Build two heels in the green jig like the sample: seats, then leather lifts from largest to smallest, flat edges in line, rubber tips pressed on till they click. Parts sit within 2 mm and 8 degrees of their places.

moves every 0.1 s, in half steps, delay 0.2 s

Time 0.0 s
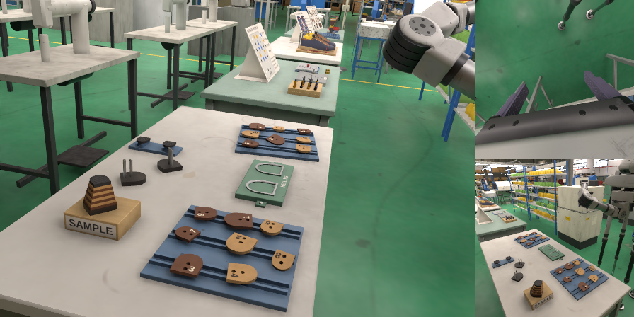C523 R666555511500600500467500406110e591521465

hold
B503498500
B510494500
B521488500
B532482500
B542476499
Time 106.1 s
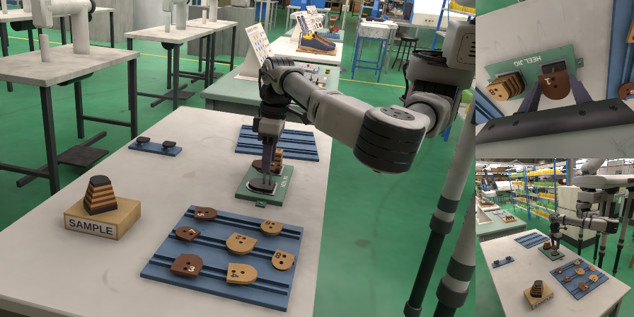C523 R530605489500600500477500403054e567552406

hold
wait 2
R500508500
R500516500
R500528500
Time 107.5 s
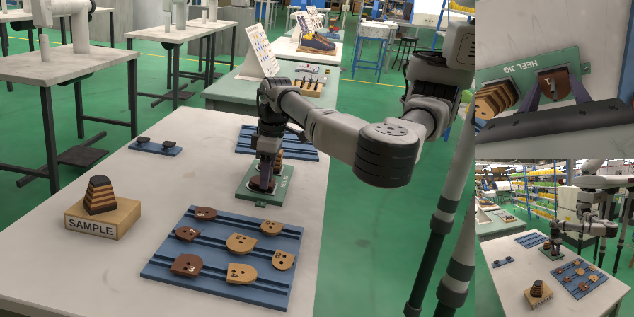C523 R530616489500600500477500403054e567559406

hold
hold
R500488500
R500472500500498500500
R499446498500484500500
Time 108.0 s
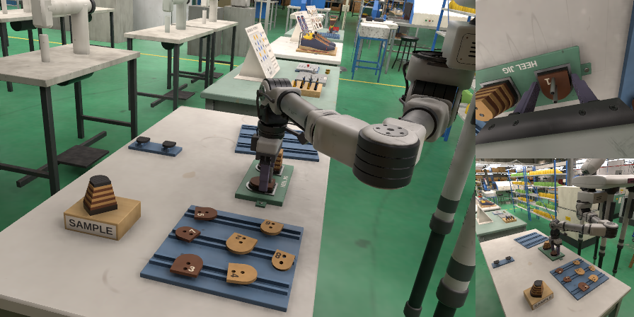C523 R530615489500600500477500403064e567558406

R499430489500466500500
R490436458500448500500
R483458423500438500500
R476482400500436500500
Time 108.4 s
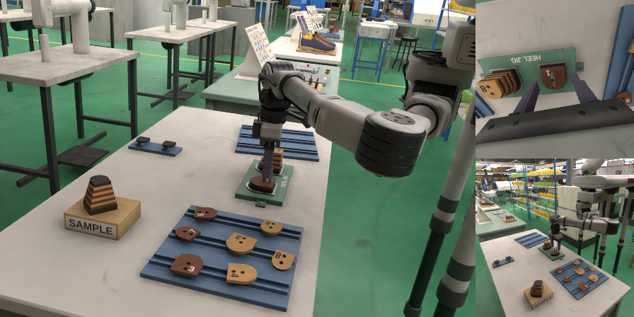C523 R529603486500600500498500400064e570552405

R475496394500440500500
R474506392500442500500e569508472
R474510392500444500500e561512478
R474514392500444500500
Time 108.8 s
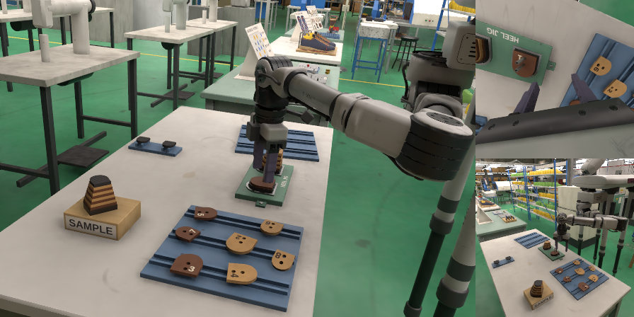C523 R525601467500600500536500407064e581551399

R475516394500444500500
R475518394499444498500
R474516396497444499500
R476520405498448501500
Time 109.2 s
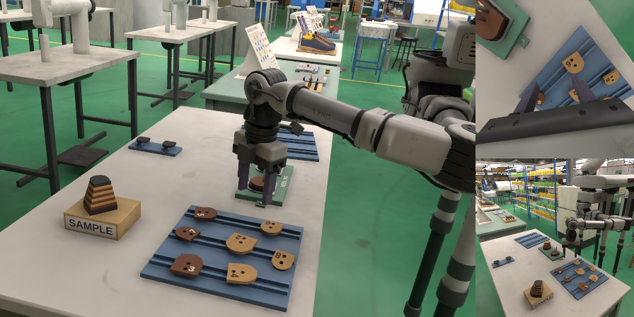C523 R519604442500600501573500432064e595553394

R480524418498456501500
R488526446500472500500
R494524474500486500500
R498516492
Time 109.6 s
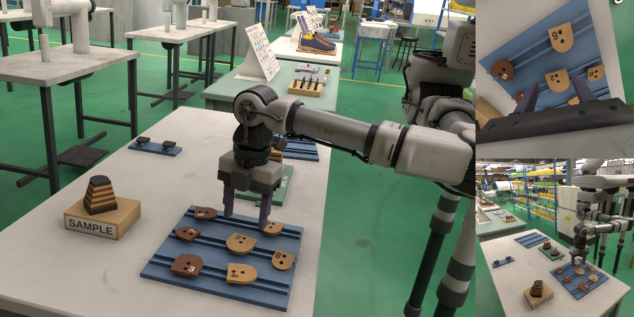C523 R515609426500600500590500457064e599555393

hold
hold
hold
R501506502
R501514502
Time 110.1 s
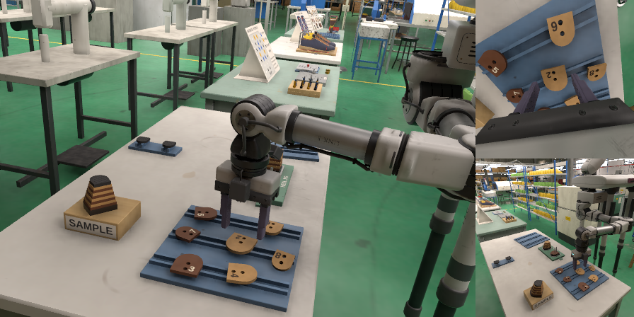C523 R514611424500600500591500459064e600556393

R501522502
R500528500
R500526500
R500518500
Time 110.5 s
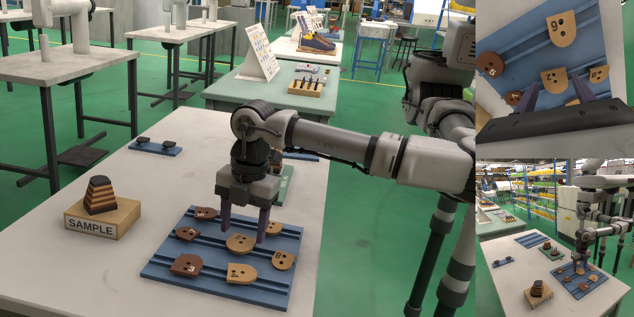C523 R515614425500600500591500459064e600557393

R500508500
hold
hold
R500500500500500500479
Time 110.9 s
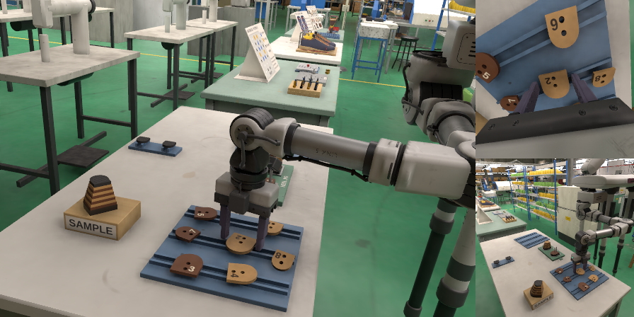C523 R515617425500600500591500459064e600559393

hold
hold
hold
hold
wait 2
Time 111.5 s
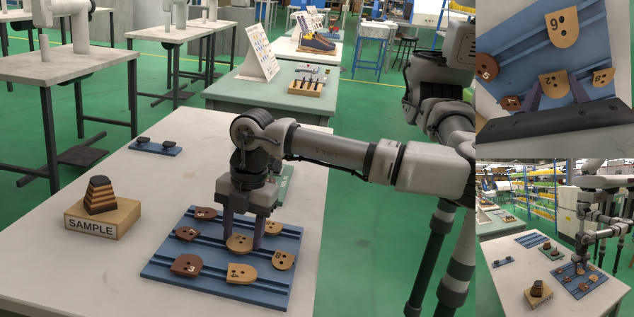C523 R515617425500600500591500459051e600559393

hold
R500488500e500502500
R501472502500502500500
R504452516500520500500
R507440532498542501500
R515448564500556500500
R522466592500562500500
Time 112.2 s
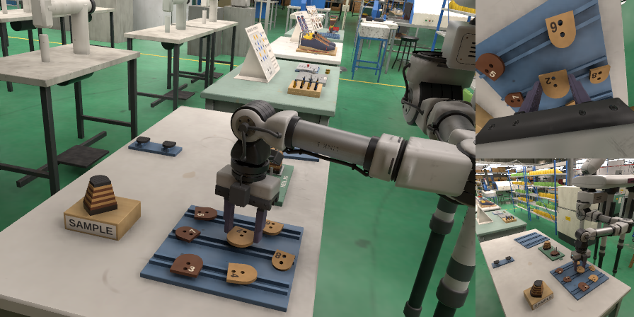C523 R515610427500600500587500451051e599555393

R526480608500564500500
R526484612500562500500
R525482611502562499500
R527482610502562499500
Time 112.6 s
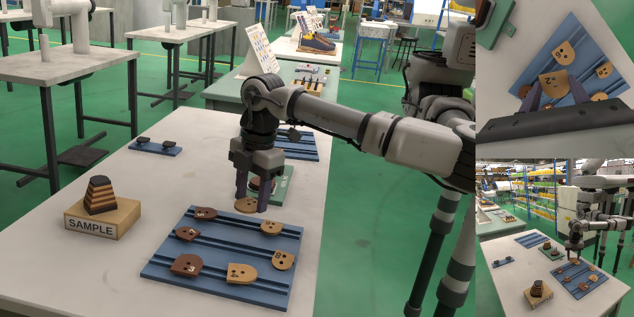C523 R520604445500600499558500418051e593552395

R527484610502562499500e438496523
R526484608500562500500e430496529
R525486606500560500500e423498537
R523490603500556500500
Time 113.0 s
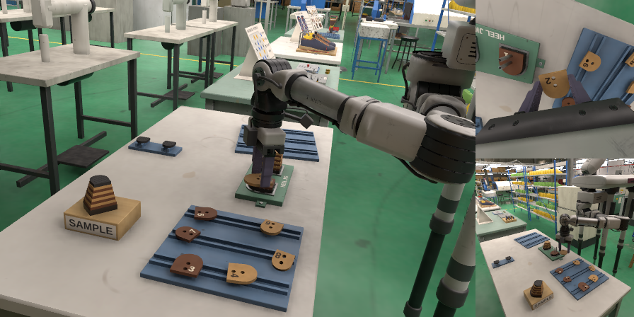C523 R525600468500600500517500401051e580550399

R519502580502544499500
R512512554502530499500
R506518526502516499500
R502518508
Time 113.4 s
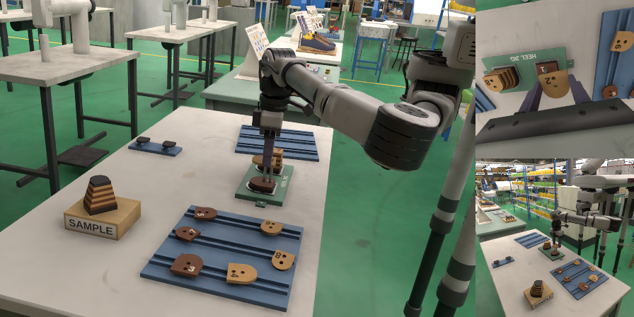C523 R529599486500600499484499401051e569550405

R500512500
R499506498
hold
R500502500
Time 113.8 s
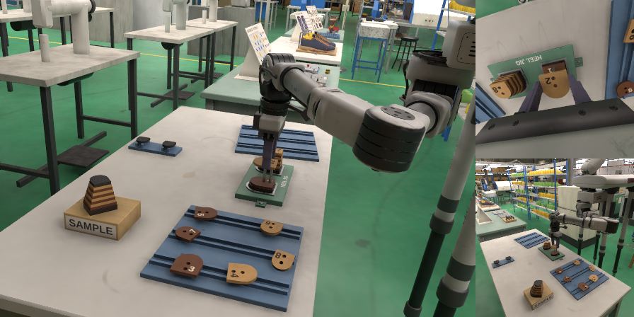C523 R530602489500600500477500403051e567552406

hold
R500500500
hold
R500502500
R500504500
R500508500
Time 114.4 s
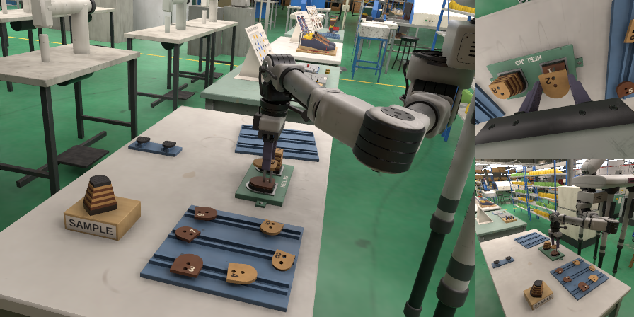C523 R530602489500600500477500403051e567552406

R500510500
R500512500
hold
hold
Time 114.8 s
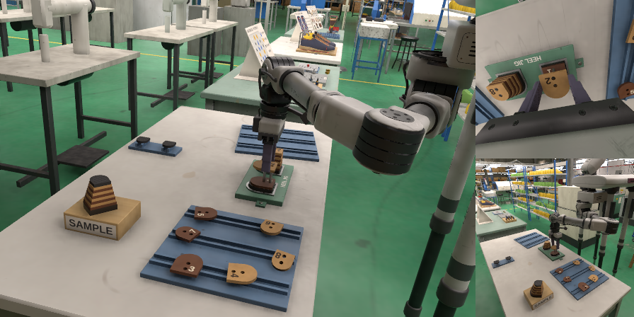C523 R530604489500600500477500403051e567553406

hold
R500510500
R500524500
R500534500
R500538500
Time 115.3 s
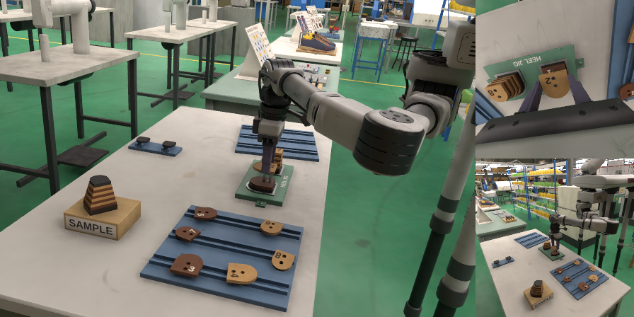C523 R530606489500600500477500403051e567554406

R500532500
R500524500500500500510
R500512500
hold
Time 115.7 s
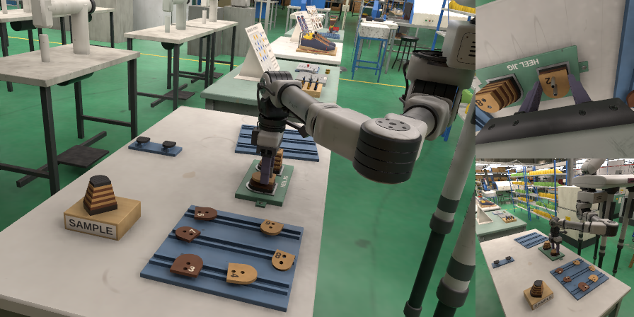C523 R530613489500600500477500403051e567557406

hold
hold
hold
R500488500
R499472498500496500500
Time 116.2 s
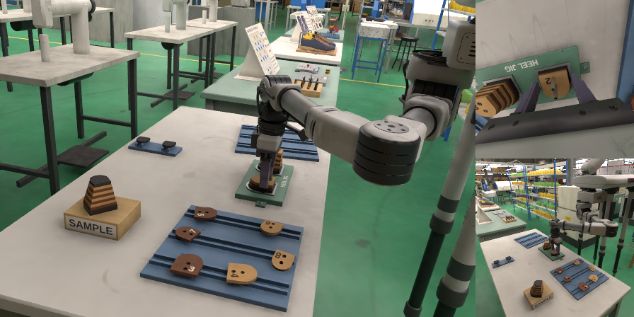C523 R530614489500600500477500403061e567558406

R496446493500482500500
R492432480500466500500
R476444449498454501500
R463472418500450500500
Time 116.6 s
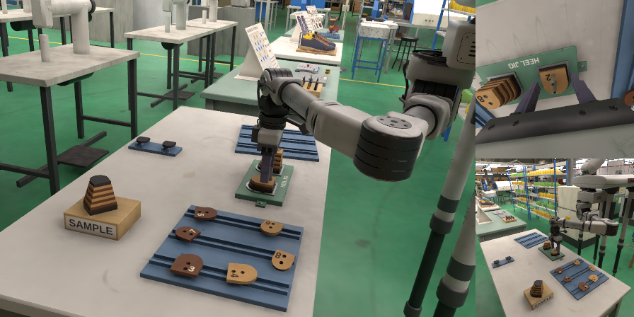C523 R529606488500600500485500401061e568552406

R453492398500448500500
R453500394500448500500e557506471
R453504396500450500500e547508478
R452508397500452500500e540512482
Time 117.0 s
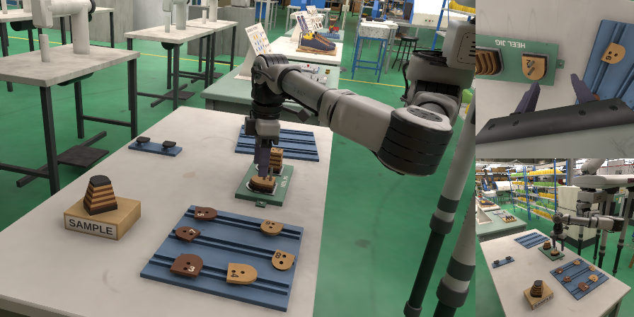C523 R521601471500600500521500402061e579551400

R452510397498450501500
R453512396498450501500
R452510397500450500500
R452510397500450500500
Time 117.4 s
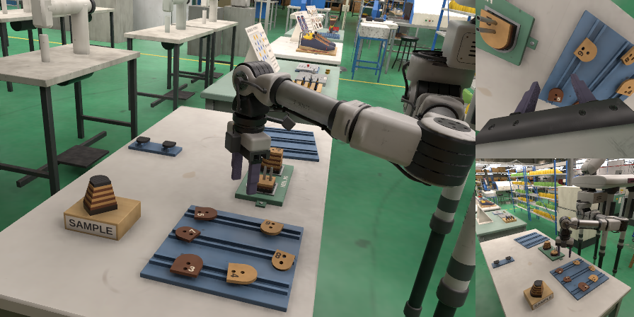C523 R512602450500600500553500415061e586552397

R452510397500450500500
R452510397498452501500
R452510397498452501500
R453510398498452501500
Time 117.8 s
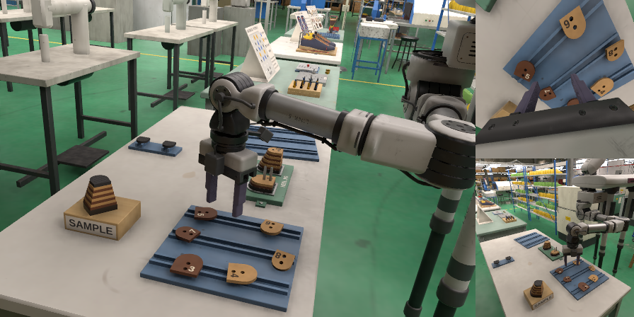C523 R502604428500600501580500440061e587552397

R456514406498454501500
R461518419498460501500
R474524448500474500500
R486526473500488500500
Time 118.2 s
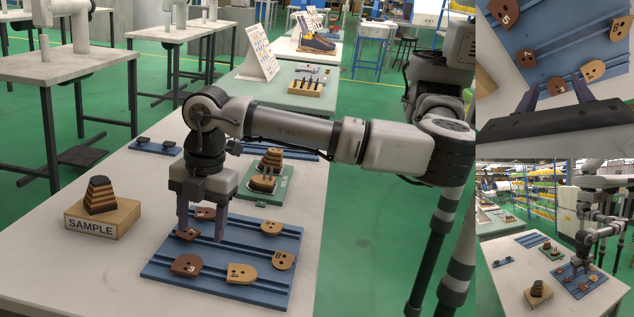C523 R493607408500600500595500469061e582553398

R495518494498496501500
R497506499
hold
hold
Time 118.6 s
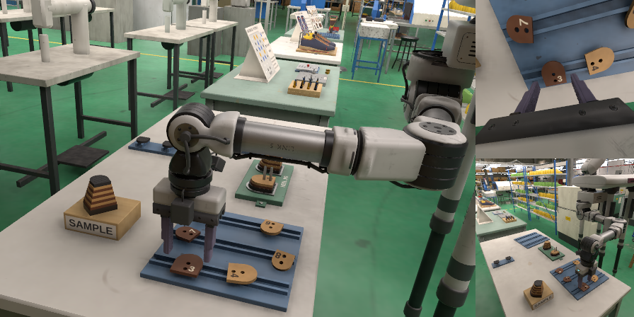C523 R490611403500600500598500478061e581554399

R500506500
R500514500
R501522502
R501526502
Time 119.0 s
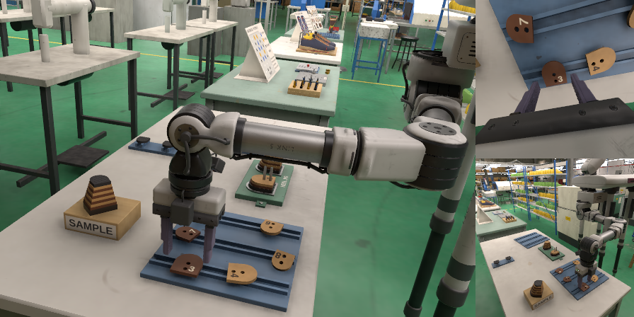C523 R490612403500600500597500478061e581555399

R500526500
R500520500
R500510500
hold
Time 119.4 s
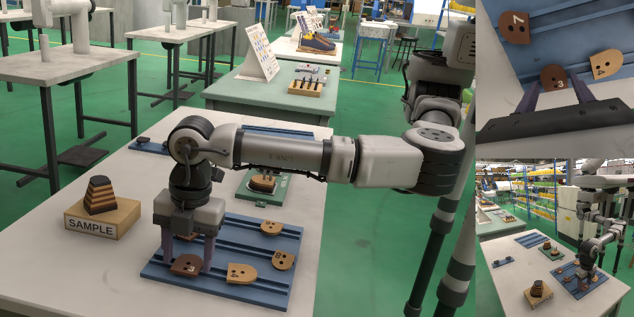C523 R490617403500600500597500478061e581557399

hold
R500500500500500500479
hold
hold
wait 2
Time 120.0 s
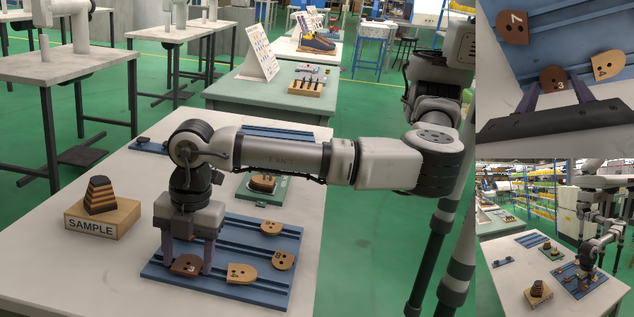C523 R490617403500600500597500478061e581558399

hold
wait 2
R500488500
R501474502500498500500
R505454509500484500500e504488498
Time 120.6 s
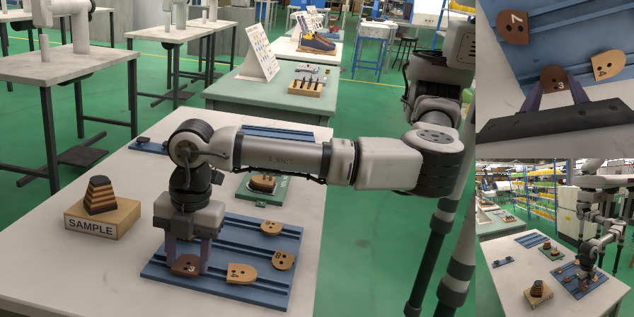C523 R490617403500600500597500478049e581558399

R510442524500470500500e509482495
R525452553500458500500e519480493
R537470580500454500500
R545486596502452499500
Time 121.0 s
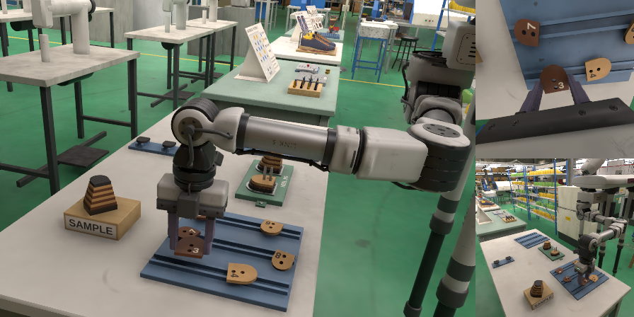C523 R492608406500600499600500492049e582555398

R547488600502452499500
R547490600502450499500
R547490600502450499500
R546490598501452497500
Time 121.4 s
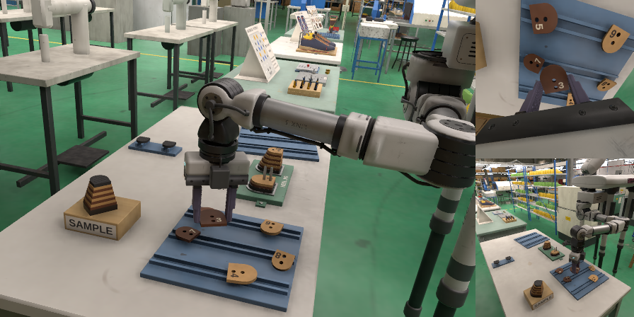C523 R501604425499600499597501526049e587552397

R546490598501452497500e492500502
R545490601502452499500e487498505
R545490601502452499500e480494508
R547490600502452499500
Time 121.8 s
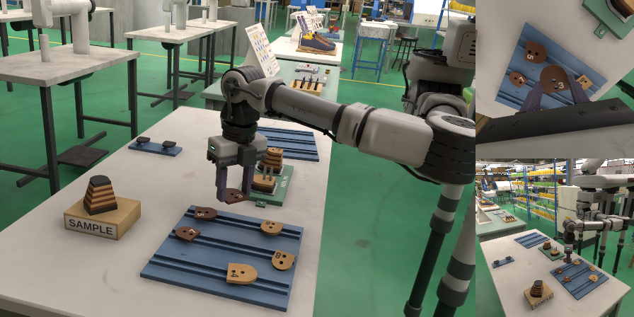C523 R511602448499600499580501561049e586551397

R544486599502452499500
R546490598500452500500
R546490598499452498500
R544490594501452497500
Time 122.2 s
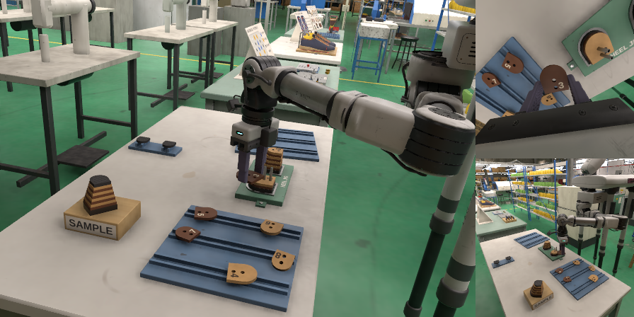C523 R519600466499600500558501581049e582549399

R540492587502456499500
R530504568502466499500
R521514545500476500500
R509520522
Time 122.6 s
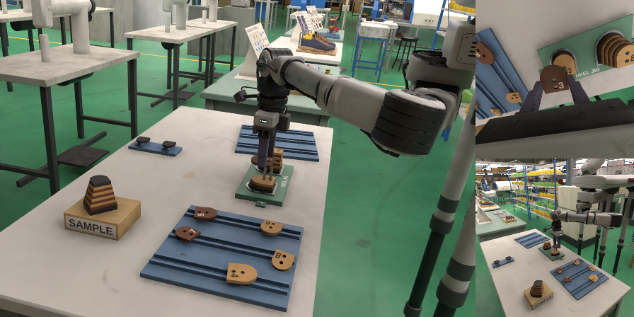C523 R528598485500600500530500595049e572544404

R504518507
R500512500
R500506500
hold
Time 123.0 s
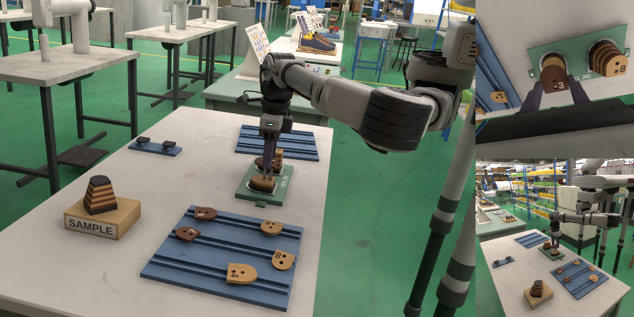C523 R530602489500600500523500597049e568544407

R500502500
hold
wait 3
R499504498
R499508498
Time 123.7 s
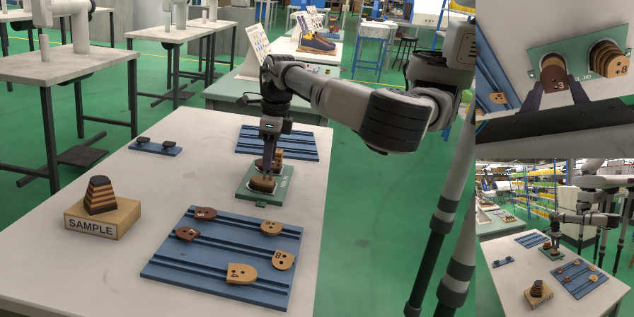C523 R530602489500600500523500597049e568544407

R500510500
R500510500
R500508500
hold
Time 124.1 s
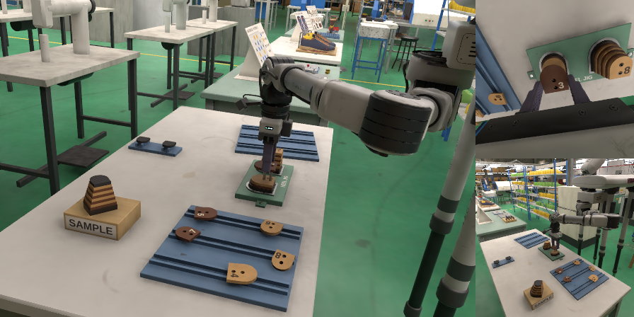C523 R530604489500600499523500597049e568545406

hold
hold
R500508500
R500518500
R500528500e499520498
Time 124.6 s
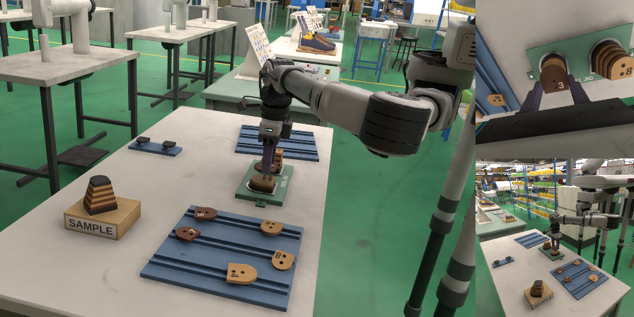C523 R530605489500600500523500597049e568545406

R500532500e499522498
R500528500e499522498
R500520500500500500510e498510501
R501510502
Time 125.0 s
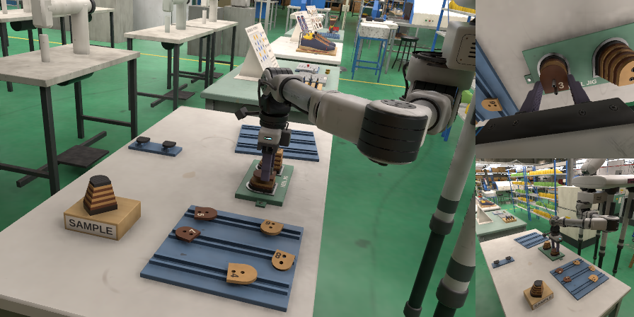C523 R530611489500600500523500597049e568549406

R500504500
hold
hold
hold
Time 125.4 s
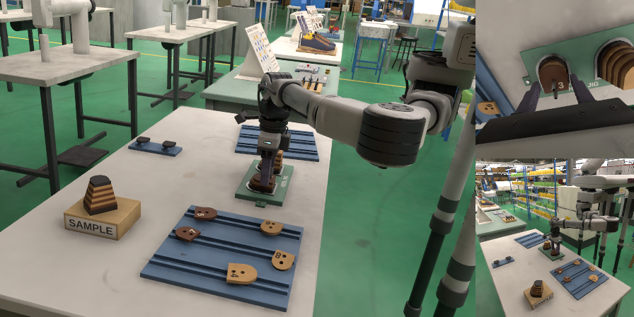C523 R530613489500600500523500597059e567550406

R500488500
R499474498
R498452492500498500500
R496438479500496500500
R491450446500494500500
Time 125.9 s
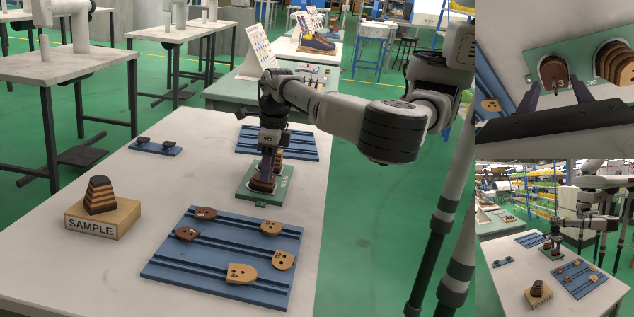C523 R530607488500600500522500597059e568547406

R486474415500494500500
R480494396502494499500
R479502394500494500500
R479506394500494500500e570518471
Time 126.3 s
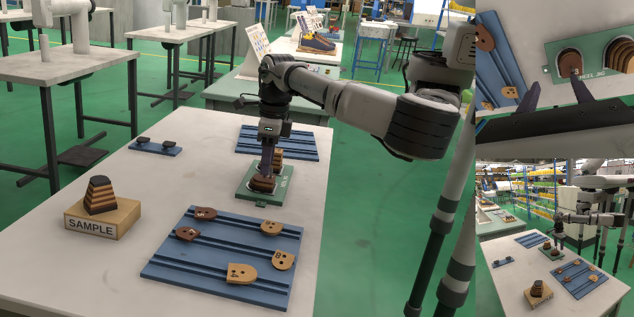C523 R527601476500600500519500598059e576544402

R481508393500494500500
R481508393
R479510394498496501500
R479510394498494501500
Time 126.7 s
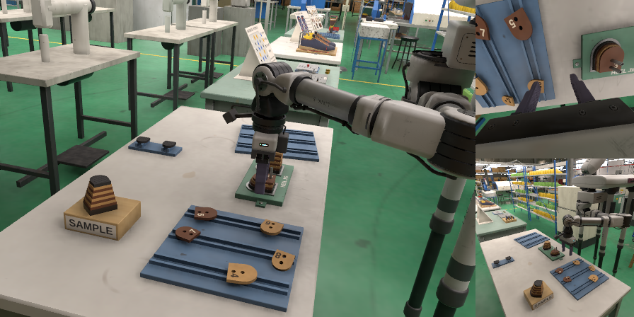C523 R523602451500600501515499599059e594548394

R479510394498494501500
R481510393500494500500
R479510394500494500500
R479510394498494501500
